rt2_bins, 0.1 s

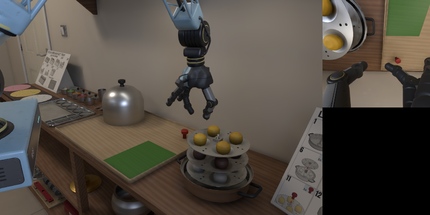R 703 164 1002, 12 4 -99, -35 94 0, 47, tips 0 -36 176, 30 125 157, 0 34 178, -30 124 157. Camera 260 -597 1328, 34 88 -34, 93 -37 -1

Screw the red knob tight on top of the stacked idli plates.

0 130 144 118 126 132 129 175 128 128 128 128 128 128 128 128 128 128 128 128
